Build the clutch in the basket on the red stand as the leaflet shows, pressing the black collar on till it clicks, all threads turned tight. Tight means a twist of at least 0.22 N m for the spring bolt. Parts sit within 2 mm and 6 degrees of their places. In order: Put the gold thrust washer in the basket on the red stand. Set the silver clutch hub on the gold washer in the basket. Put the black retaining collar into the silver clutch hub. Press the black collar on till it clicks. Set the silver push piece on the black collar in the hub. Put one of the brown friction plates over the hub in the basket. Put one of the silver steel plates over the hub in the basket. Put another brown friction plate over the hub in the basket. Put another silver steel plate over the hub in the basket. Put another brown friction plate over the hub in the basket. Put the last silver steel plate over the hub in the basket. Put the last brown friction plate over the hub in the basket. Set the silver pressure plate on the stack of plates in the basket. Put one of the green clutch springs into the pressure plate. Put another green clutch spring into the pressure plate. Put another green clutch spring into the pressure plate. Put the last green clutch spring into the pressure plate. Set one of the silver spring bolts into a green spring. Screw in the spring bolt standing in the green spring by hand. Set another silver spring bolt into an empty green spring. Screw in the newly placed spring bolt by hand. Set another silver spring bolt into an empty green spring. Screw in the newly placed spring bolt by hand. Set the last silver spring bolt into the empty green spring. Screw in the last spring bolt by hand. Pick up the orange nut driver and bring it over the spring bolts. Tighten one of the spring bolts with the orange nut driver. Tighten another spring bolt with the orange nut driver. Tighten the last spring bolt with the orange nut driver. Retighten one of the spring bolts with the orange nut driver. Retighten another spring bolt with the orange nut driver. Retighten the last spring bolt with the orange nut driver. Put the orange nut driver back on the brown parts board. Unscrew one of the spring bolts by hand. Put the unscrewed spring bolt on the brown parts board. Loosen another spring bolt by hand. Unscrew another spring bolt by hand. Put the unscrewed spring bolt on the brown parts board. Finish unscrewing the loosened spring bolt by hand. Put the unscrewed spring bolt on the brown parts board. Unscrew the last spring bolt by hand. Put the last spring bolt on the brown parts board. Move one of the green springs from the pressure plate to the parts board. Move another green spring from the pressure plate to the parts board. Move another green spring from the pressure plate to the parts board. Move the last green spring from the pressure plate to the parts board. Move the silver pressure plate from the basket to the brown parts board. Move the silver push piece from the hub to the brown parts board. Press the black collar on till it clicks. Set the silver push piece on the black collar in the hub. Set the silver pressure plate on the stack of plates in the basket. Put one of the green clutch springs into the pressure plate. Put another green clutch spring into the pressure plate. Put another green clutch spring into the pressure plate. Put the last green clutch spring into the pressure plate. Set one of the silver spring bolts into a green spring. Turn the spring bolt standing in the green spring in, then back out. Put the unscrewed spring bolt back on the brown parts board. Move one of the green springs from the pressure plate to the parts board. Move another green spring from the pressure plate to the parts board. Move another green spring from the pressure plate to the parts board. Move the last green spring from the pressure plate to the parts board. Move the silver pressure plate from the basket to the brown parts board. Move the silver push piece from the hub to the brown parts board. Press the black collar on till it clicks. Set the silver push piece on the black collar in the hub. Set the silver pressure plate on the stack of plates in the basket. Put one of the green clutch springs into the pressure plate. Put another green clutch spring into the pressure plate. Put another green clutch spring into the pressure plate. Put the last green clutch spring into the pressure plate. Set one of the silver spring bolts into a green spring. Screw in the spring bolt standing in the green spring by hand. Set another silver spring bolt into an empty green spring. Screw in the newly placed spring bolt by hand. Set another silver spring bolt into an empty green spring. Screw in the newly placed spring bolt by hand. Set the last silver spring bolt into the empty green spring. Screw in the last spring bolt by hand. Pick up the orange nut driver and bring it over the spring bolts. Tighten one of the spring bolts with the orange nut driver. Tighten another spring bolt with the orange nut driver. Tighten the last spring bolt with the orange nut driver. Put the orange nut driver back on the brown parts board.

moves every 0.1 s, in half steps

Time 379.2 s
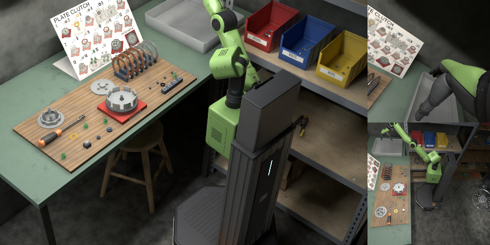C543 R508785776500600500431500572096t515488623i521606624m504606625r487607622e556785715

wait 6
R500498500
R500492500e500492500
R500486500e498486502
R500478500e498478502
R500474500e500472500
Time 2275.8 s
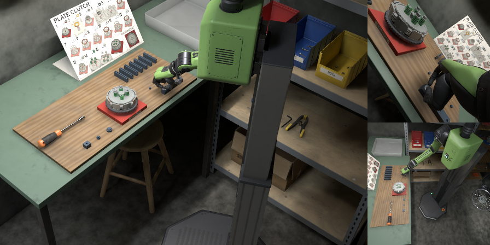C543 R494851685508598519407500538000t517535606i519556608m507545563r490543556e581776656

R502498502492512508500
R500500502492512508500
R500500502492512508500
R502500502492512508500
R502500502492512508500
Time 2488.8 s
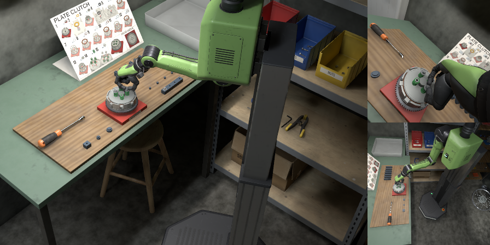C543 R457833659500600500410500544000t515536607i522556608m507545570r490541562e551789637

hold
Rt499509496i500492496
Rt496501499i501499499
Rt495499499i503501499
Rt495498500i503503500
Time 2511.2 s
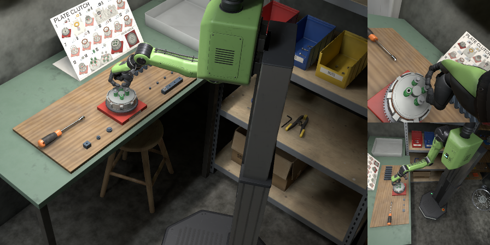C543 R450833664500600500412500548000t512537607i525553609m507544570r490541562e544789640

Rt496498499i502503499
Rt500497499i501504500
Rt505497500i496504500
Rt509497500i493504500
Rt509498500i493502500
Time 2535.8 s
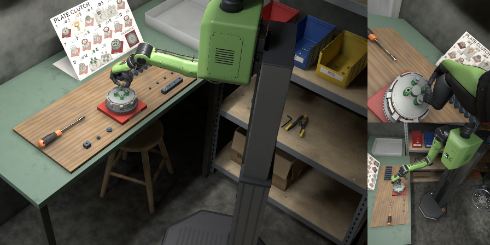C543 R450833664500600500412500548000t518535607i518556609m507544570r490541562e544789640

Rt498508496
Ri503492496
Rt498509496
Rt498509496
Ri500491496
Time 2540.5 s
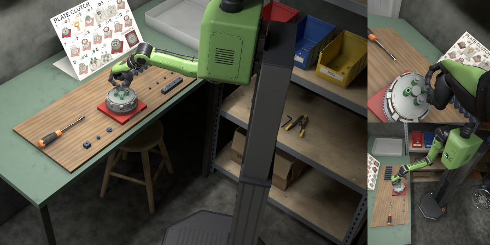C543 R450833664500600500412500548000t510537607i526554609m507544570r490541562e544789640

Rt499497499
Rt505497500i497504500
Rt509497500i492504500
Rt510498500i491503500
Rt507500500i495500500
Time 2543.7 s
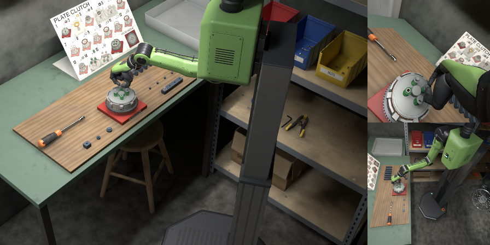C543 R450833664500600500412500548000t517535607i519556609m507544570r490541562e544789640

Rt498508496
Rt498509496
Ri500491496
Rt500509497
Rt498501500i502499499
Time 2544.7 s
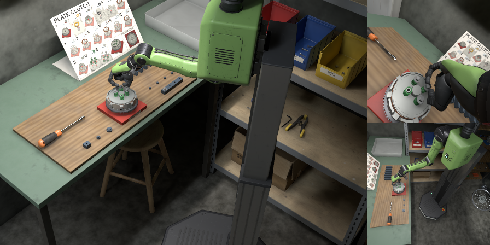C543 R450833664500600500412500548002t511534606i526558608m507544570r490541562e544789640

Rt509498500i492503500
Rt506500499i496498499
Rt502504498i499494498
Rt500508498i501490498
Rt498508498i501491497
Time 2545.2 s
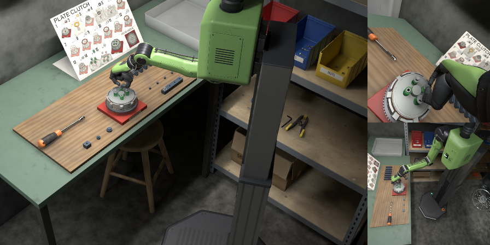C543 R450833664500600500412500548001t519535606i519556608m507544570r490541562e544789640

hold
hold
Rt499507497
Rt498508496i502492496
Ri503492496
Rt498509497i503492497
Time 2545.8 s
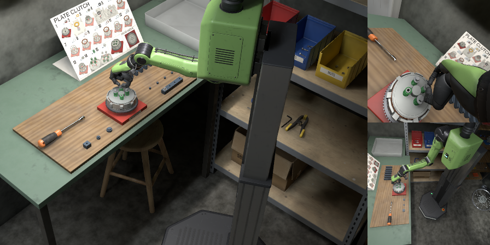C543 R450833664500600500412500548000t516535607i520556609m507544570r490541562e544789640

hold
Rt500509497i500491496
Rt502507497i500493496
Rt500504498i501496497
Rt497499499i502501499
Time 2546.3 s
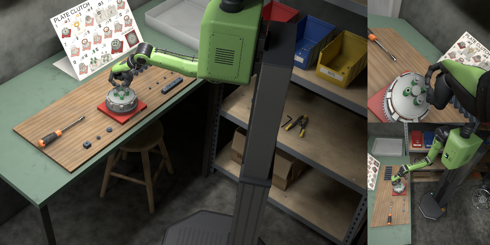C543 R450833664500600500412500548000t512537607i526554609m507544570r490541562e544789640

Rt495497500i502503500
Rt498497500i501504501
Rt503497500i498504500
Rt507497500i494504500
Rt508498500i493503500
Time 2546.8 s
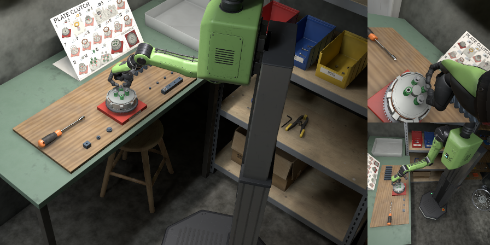C543 R450833664500600500412500548002t512534606i525559608m507544570r490541562e544789640

Rt499500500i501500500
Rt500499500i500501500m500499503r500499503
Rt502499500i497502500m499499504r500499504
Rt504500500i495501500r500499504
hold
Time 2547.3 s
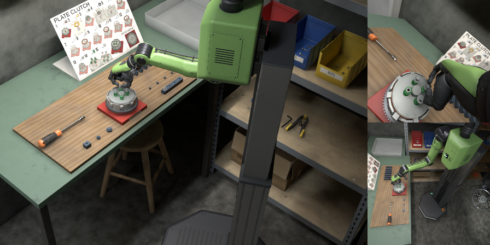C543 R450833664500600500412500548005t517533606i520561608m506543573r490540565e544789640

Ri498499499m500500501
hold
hold
hold
R500498500
hold
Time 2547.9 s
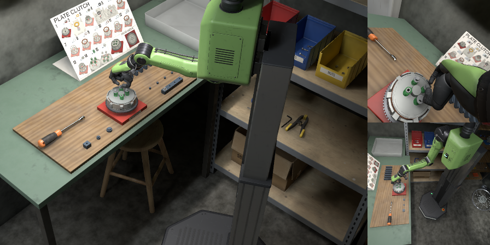C543 R450833664500600500412500548003t518533606i518561608m506543574r490540566e544789640

hold
hold
Rt500504500i501495500
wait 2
Rt500498500i500495500
Rt500499499i500499499
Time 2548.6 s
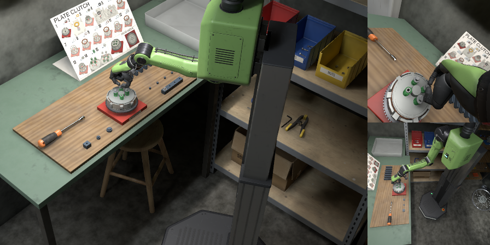C543 R450833664500600500412500548000t518535607i519556608m506543574r490540566e544789640

Rt500502498i500497498m500500498r500500498
Rt501505497i501496497m500500497r500500497
Rm500500497
Rt501506498i501495498m500500497r500500497
Rm500500497r500500497
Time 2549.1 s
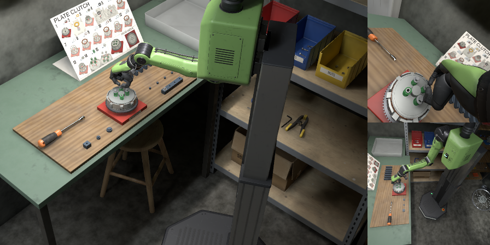C543 R450833664500600500412500548000t518535606i519556608m506543571r490540563e544789640

Rm500500497
Ri501494497m500500497r500500497
hold
Rm500500497r500501497
hold
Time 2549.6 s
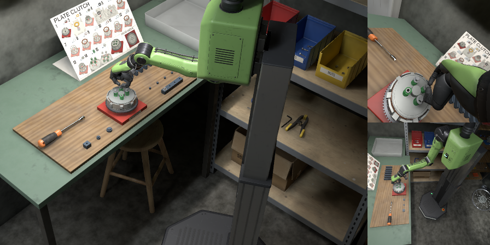C543 R450833664500600500412500548000t518535607i519556608m506543566r490540559e544789640

Rm500500497r500501498
hold
hold
Rm500501499r500501499
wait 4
Rt501503498i501498498m500500501r500500501
Rt500498500i500504500m500500502r500499502
Rt500497500i500505500m500500503r500499503
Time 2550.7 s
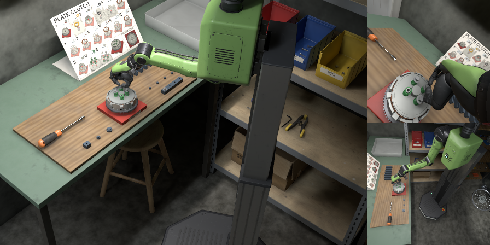C543 R450833664500600500412500548000t518535606i519556608m506544564r490542557e544789640

Rm500500503
Rt501498500i499502500r500500502
Rm500500502
Rt501501500i500499500r500500502
Rt500503499i500496499m500500502
Rt500506498i501492498
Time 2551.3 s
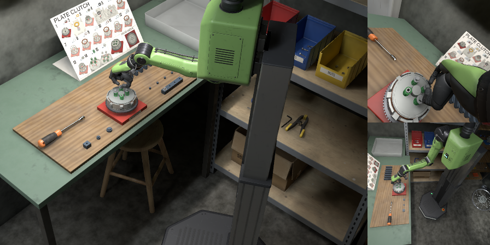C543 R450833664500600500412500548004t519533606i518559608m506544568r490541561e544789640

Rt500509498i501490498
Rt499507498i501492498
Rm500500501r500500501
Rt499507497i502493496
Rt498508496
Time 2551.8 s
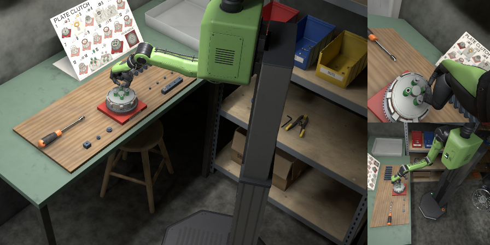C543 R450832664500600500412500548000t518535607i519556608m506544569r490541562e544789640

Ri503492496
Rt498509496
Rt498509496
Ri499492496
Rt500509497i499492496
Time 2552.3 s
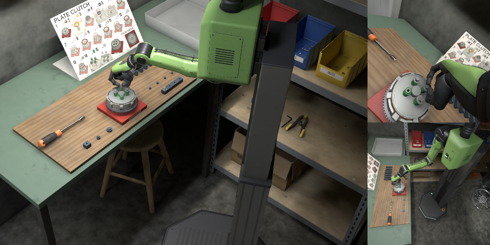C543 R450833664500600500412500548000t513537607i523555609m506544569r490541562e544789640

Rt497501500i502499500
Rt495498500i504501500
Ri503503500
Rt500497500i501504500
Rt505497499i496504499
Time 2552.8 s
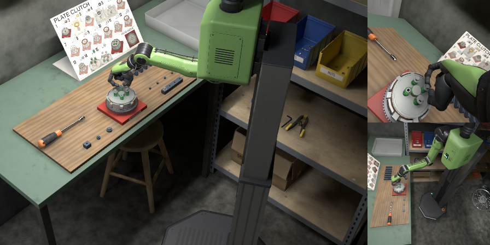C543 R450833664500600500412500548000t509535607i527557608m506544569r490541562e544789640

Rt509497499i492504499
Rt508498500i492503500
Rt505501500i495499500
Rt502504499i499494499
Rt501508498i501490498
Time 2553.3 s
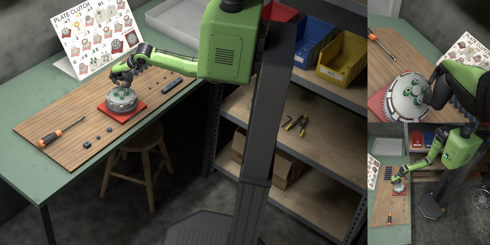C543 R450833664500600500412500548002t518534606i518558608m506544569r490541562e544789640

Rt499508498i501491497
hold
Ri502493497
Rt498507496
Rt498508496i502492496
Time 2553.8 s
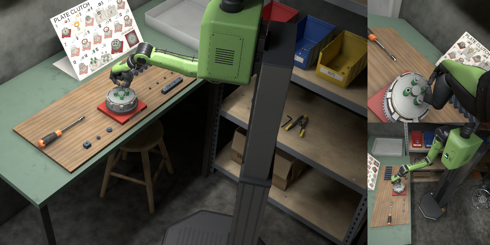C543 R450833664500600500412500548000t517536607i520556609m506544569r490541562e544789640

Rt498508496i502492496
hold
Rt499509497i501492496
Ri500492496
Rt497501500i502498500
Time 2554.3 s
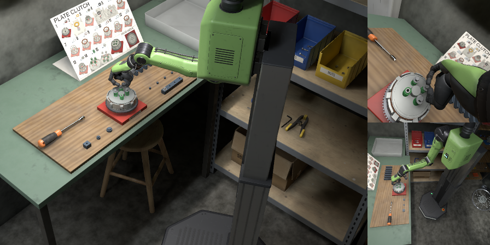C543 R450833664500600500412500548000t512538607i524555609m506544569r490541562e544789640

Rt497499499i503500499
Rt496497500i503502500
Rt498496500i501503500
Rt503497500i498504500
Rt508497500i493504500
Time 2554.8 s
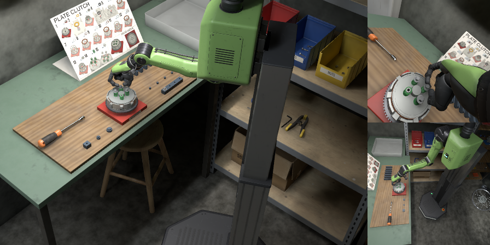C543 R450833664500600500412500548001t509535607i527557608m506544569r490541562e544789640

Rt509498500i491503500
Rt507499500i494501500
Rt503502499i498496499
Rt501507498i501492498
Rt500509497i501490497
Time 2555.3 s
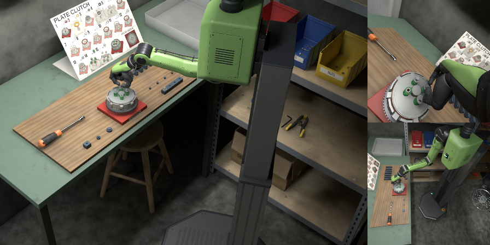C543 R450833664500600500412500548000t518535606i519556608m506544569r490541562e544789640

Rt499507498
hold
Rt499507497i502493496
Rt498508497
Ri503492496
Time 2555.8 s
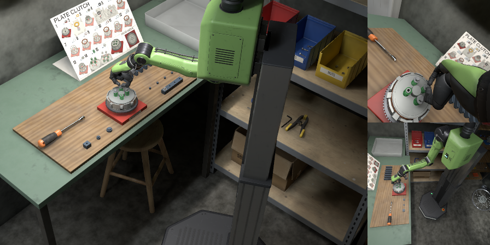C543 R450833664500600500412500548000t516536607i520556609m506544569r490541562e544789640

Rt498508497
Rt499508497
Rt499509497i499492496
Ri499492496
Rt496500499i503499499
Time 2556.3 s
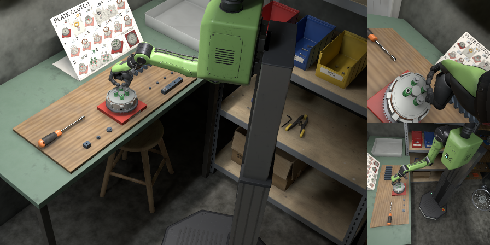C543 R450833664500600500412500548000t513537608i524555609m506544569r490541562e544789640

Rt494498499i504501499
Rt496497499i503503499
Rt501497500i500504500
Rt506497500i495504501
Rt509497500i492504501
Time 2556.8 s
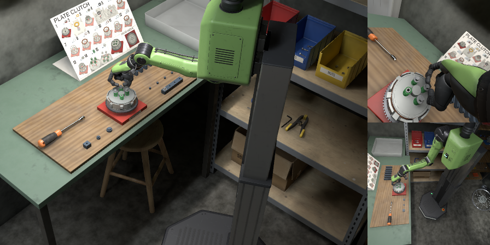C543 R450833664500600500412500548002t511534607i526558608m506544569r490541562e544789640

Rt508498500i493502500
Rt505501499i496498499
Rt502505499i499493498
Rt501509497i501490497
Rt499508498i501492497
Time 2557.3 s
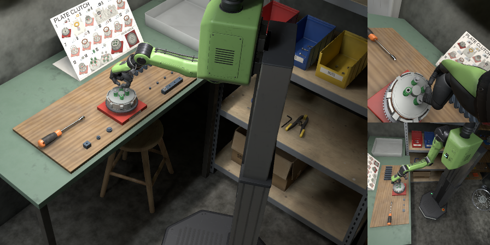C543 R450833664500600500412500548000t519535606i519556608m506544569r490541562e544789640

Ri501493497
Rt498507497
Rt498507497i502492497
Rt498508496
Rt498508496i503492496
Rt498509496i502492496
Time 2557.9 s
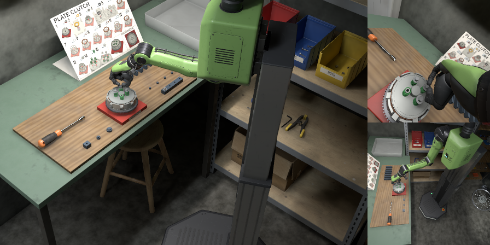C543 R450833664500600500412500548000t514536607i522555609m506544569r490541562e544789640

Ri501492496
Ri499492496
Rt498500500i502498500
Rt497498500i504501499
Rt496496500i504503500
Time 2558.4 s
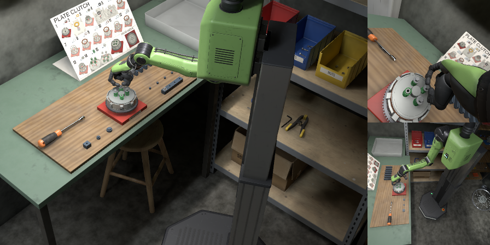C543 R450833664500600500412500548000t509537606i526555608m506544569r490541562e544789640

Rt499496500i501504500
Rt504497500i497504500
Rt509497500i493504500
Rt509498500i492503500
Rt506500500i494500500
